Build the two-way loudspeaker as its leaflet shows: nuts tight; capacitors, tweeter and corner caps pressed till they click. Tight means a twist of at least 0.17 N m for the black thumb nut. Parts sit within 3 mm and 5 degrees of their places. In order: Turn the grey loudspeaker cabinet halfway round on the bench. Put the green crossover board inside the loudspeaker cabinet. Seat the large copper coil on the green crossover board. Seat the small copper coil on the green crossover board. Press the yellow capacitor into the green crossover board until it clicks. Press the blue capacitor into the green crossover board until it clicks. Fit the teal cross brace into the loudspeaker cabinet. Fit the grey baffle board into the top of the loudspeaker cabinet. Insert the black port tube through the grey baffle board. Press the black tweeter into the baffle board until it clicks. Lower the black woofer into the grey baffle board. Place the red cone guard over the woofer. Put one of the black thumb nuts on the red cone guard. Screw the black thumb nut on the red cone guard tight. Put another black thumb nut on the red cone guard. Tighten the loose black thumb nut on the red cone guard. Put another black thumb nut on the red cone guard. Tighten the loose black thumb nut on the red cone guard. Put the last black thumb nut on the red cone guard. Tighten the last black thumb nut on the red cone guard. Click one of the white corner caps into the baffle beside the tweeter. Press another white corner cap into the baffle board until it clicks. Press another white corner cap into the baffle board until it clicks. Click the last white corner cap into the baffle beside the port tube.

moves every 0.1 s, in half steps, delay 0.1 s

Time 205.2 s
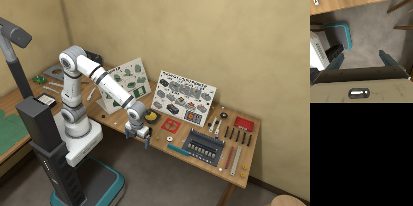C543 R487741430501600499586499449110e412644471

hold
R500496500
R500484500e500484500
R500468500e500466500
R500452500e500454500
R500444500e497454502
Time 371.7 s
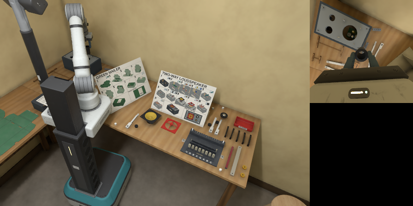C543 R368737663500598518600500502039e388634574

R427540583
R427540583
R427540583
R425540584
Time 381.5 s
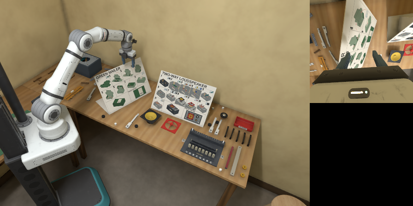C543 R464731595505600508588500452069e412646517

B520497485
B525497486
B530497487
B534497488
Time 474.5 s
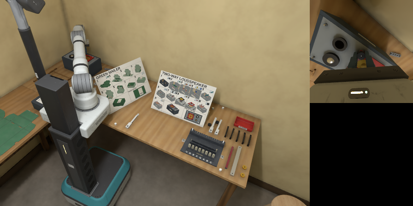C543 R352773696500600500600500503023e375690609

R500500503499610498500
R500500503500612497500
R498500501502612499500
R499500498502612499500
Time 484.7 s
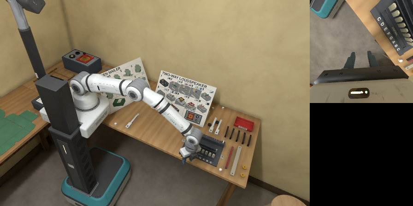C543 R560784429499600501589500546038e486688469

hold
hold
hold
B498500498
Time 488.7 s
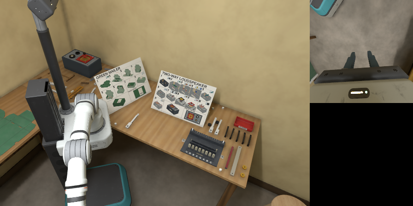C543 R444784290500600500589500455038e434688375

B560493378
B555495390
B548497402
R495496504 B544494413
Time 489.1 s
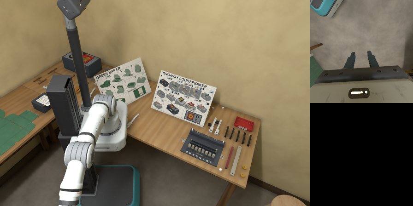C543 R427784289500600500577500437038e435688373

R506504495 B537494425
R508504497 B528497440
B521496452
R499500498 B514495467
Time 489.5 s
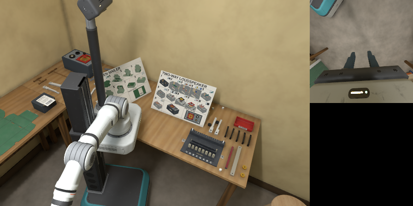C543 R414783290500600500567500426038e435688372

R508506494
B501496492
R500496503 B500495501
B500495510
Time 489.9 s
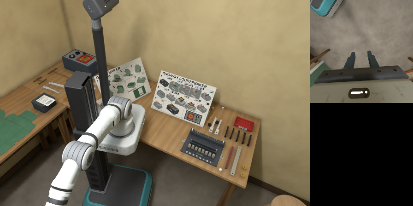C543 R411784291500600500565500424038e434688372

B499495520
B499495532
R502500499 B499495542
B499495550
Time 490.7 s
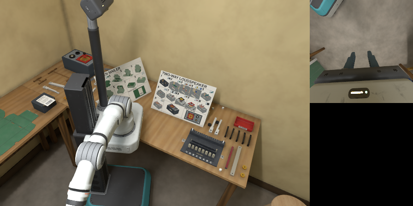C543 R440784288500600500576500435038e452688372

B497492582
B497492586
B497491591
B496489596
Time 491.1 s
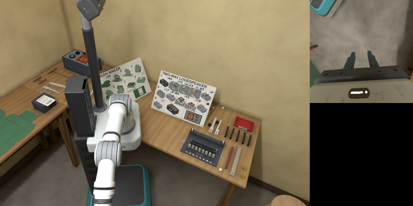C543 R473784291500600500587500450038e470688376

B496489598
B495488605
R504498502 B494486607
B493484606
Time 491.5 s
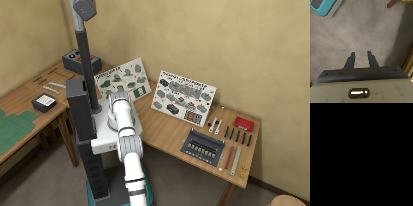C543 R514784304500600500596500471038e491688385

B495486603
B496485606
B495481604
B495481602
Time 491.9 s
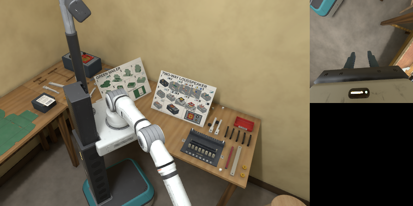C543 R554783328500600500600500498038e510688400

B500486597
B498482601
B495477593
B499484581
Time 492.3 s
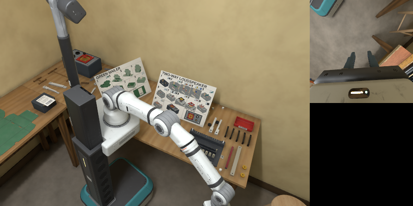C543 R590783364500600500596500527038e526688420

R495494506 B502485586
B500481592
B502482593
B505485592
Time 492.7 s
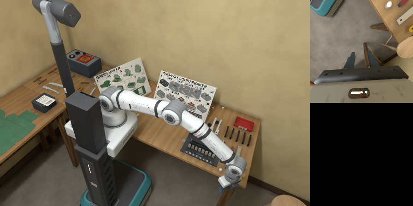C543 R607785393500600500589500546038e533688438

B503481594
B500477589
B501482581
B499481583
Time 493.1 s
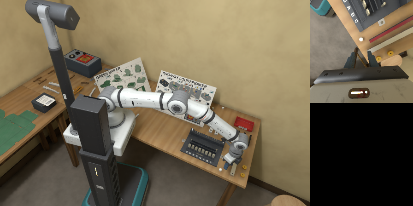C543 R619785431499600501577500564038e536688460

B494476573
R509512486 B495480557
B498483547
R493490508 B497482552
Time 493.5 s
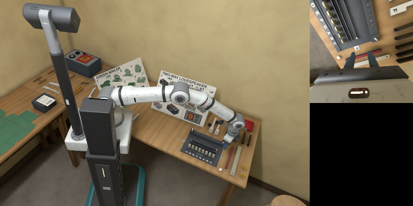C543 R622784465500600500564500577038e537688475

B497481552
B497481550
B496481544
B495480534
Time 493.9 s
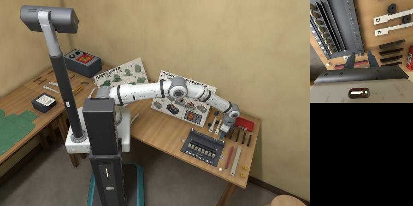C543 R621784487500600500554500584038e536688486

B496480524
R499500498 B497481516
B497480509
R502502496
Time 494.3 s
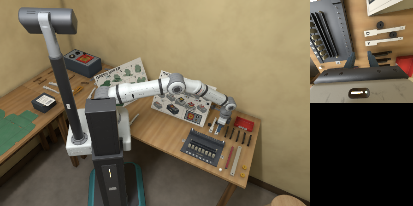C543 R619784496500600500549500587038e535688489

hold
hold
hold
R500500500500502500500
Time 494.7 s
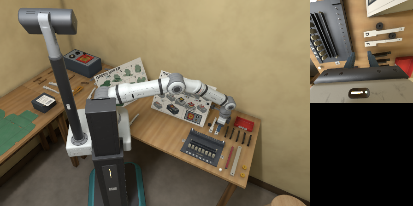C543 R620784496500600500549500587038e535688489

hold
R500498500
hold
hold
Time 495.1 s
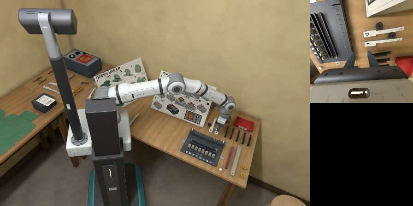C543 R620784496500600500550500587038e535688489

hold
B500500498
B500500487
B499500468
R500500497 B499500445
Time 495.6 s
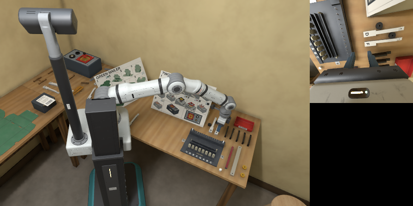C543 R620784493500600500551500586038e535688488

R501500492 B500500427
B500500420
R500500500 B501501422
B501502433
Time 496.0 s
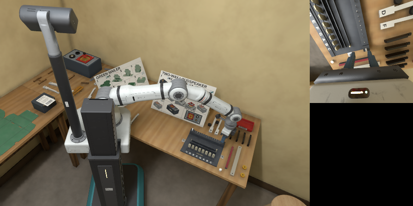C543 R623784465500600500563500578038e538688473

B501503454
R501500504 B504504474
B513504485
R500500507 B526504490
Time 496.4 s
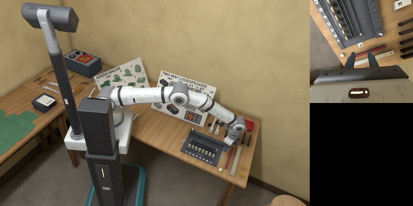C543 R623784456500600501568500573038e539688470

B537504491
B543504491
B544504490
B542503490
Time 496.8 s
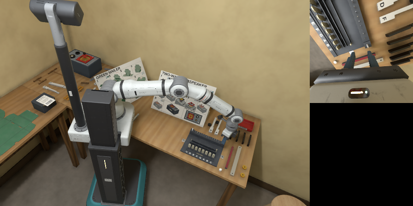C543 R624784474500600500568500573038e540688487

B534503490
B523503490
hold
hold
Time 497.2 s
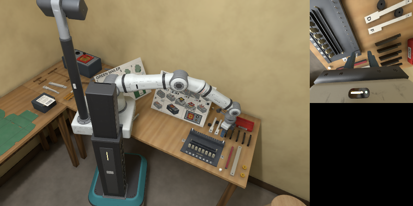C543 R625784483500600500568500573038e541688496

hold
hold
hold
hold
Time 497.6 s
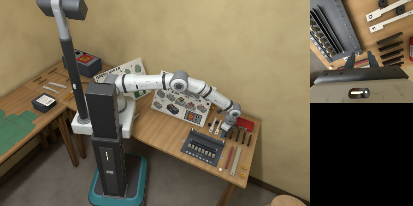C543 R625784482500600500569500573038e541688495

hold
hold
hold
R501500512 B500500500
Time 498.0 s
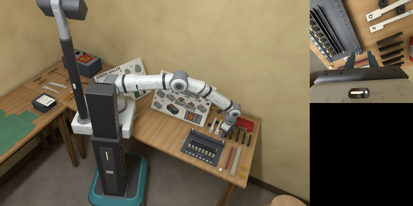C543 R625784481500600500569500573038e541688495

R502500526500498500500
R506498552500494500500
R508498576500490500500
R511500599500488500500
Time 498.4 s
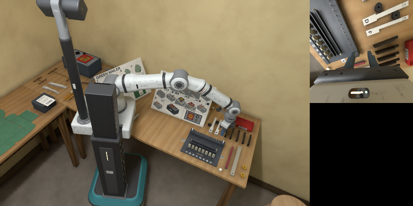C543 R626784491500600500566500575038e541687500

R510502612500486500500
R510504619500484500500
R511506616500482500500
R508512603500482500500
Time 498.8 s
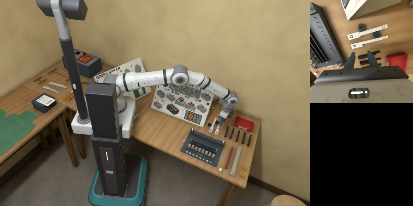C543 R628784514500600500557500582038e542689513

R507516587500482500500
R503516562502486499500
R503510538502492499500
R502504516
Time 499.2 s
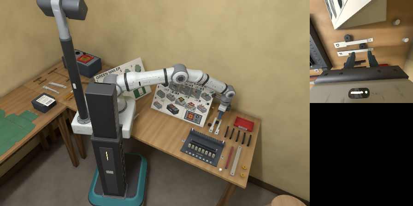C543 R628787528500600500549500587038e543693520

R501502504
hold
hold
hold
hold
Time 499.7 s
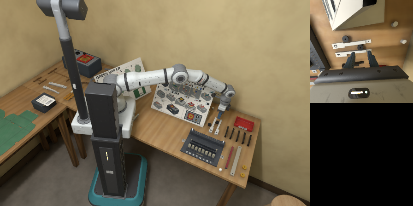C543 R629788529500600500549500587038e543694520

hold
R499510498
R499524498500498500500
R498546497498496501500
R498558497498494501500
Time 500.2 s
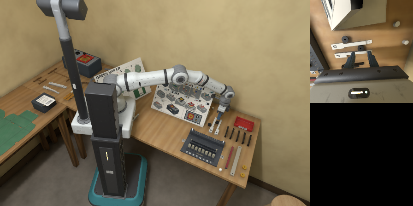C543 R628792529500600500548500588038e543697520

R496558498
R499546498502498499500
R499534498
R499526498
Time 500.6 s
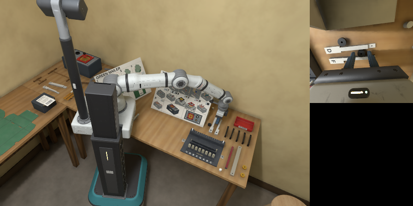C543 R628803528500600500546500589038e544704520

R500514500
hold
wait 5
R500500500500500500462
hold
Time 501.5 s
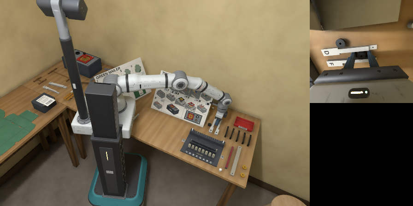C543 R628804528500600500546500589038e545705520

hold
hold
hold
hold
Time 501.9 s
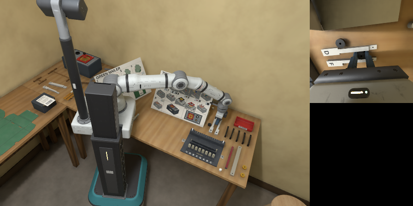C543 R628804528500600500546500589022e545705520

R500494500
R500484500
R500466500
R500444500
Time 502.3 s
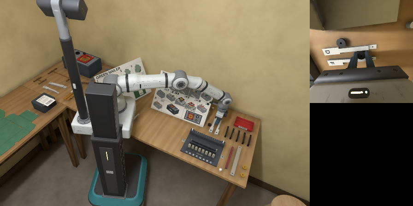C543 R628801528500600500546500589022e544703520

R500420500
R500400500
R494388499
R483382497
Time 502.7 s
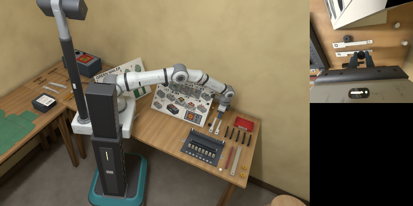C543 R628782528500600500546500589022e542689520

R468386496
R452392495
R435404496
R419414495
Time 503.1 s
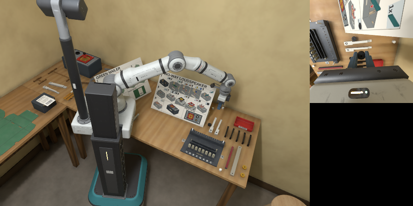C543 R618760527501600500546499589022e533666519

R408428496
R399440497
R393452506
R390460519500502503500
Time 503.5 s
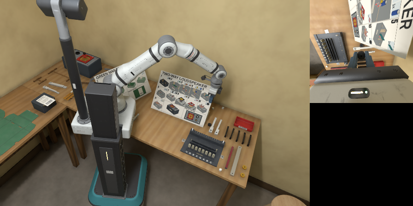C543 R598747527501600500546499589022e517644518

R389468532
R394472541
R395476547
R396478551
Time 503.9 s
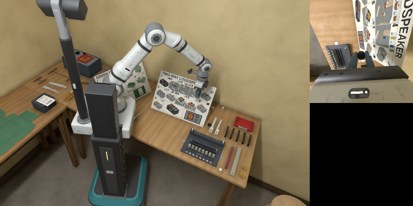C543 R576741534500600500547500588022e500631521

R394480555
R397480558
R398482560
R402484562
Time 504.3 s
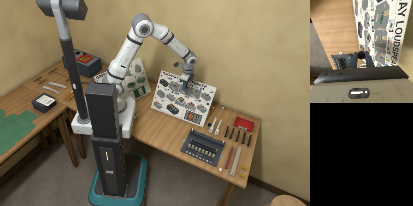C543 R554737546500600500547500588022e484622523

R403486564
R403486564
R401486565500502500500
R402486567
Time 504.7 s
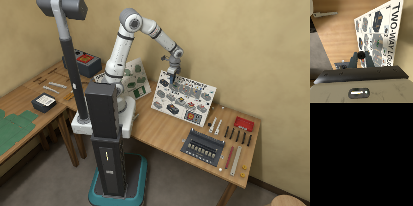C543 R534735559500600500547500588022e470618525

R404488568
R405490570
R406490571
R406488571
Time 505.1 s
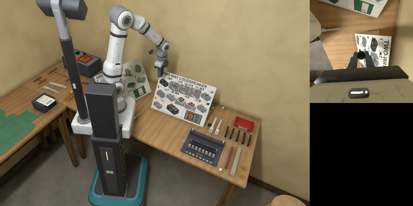C543 R514732572501600500547500588022e460615524

R406490571
R404492573
R403494571
R403494571
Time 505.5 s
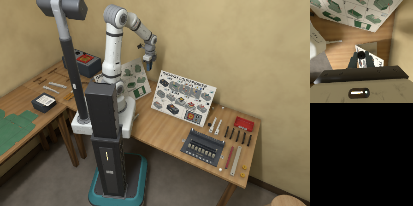C543 R494731587501600500547500588022e454615525

R403494571
R403496571
R403498571
R403500571
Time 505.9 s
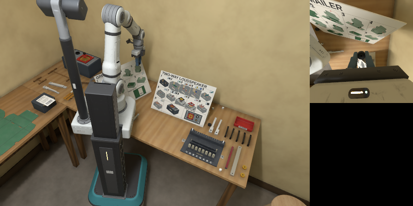C543 R474730600500600500547500588022e451615530

R403502571
R400504571
R400506571498502501500
R399508569
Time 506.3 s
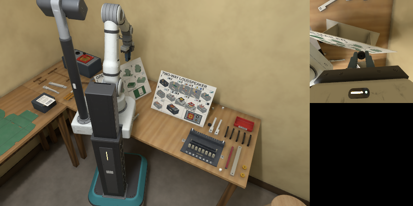C543 R454731614500600500548500588022e447617539

R401512568
R400514566
R400516566
R398520565
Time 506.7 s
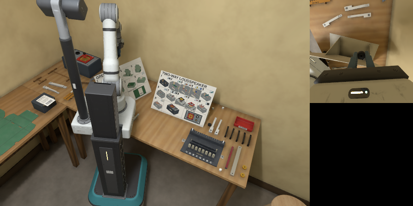C543 R433733627500600499548501588022e441622551

R397524563
R398526560
R399530559
R400536556
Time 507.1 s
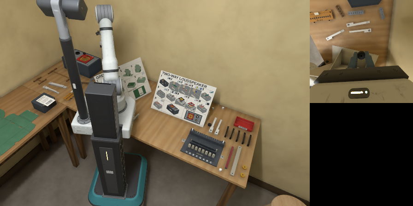C543 R412738639500600499548501588022e431629564

R400542553
R399544552
R401546551503498500500
R402546549
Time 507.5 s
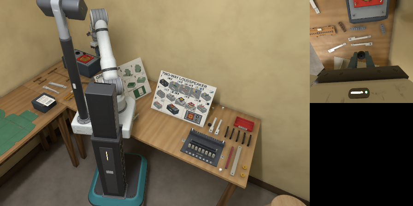C543 R392747649500600499548501588022e420641575

R401546548
R401546548
R407544546
R418540540
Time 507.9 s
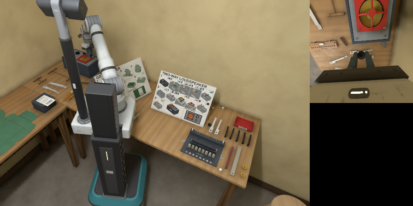C543 R372756659500600500547500588022e408656584

R436530532
R458520521
R477510512
R491504504
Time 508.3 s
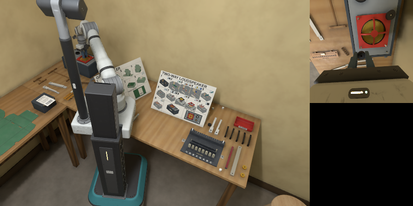C543 R362761663500600500547500588022e403666588

hold
hold
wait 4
R502506499
R500514497
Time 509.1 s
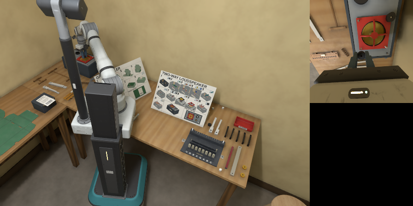C543 R361762664500600500547500588022e402666589

R499520498
R499524498
R500524500
R500522500
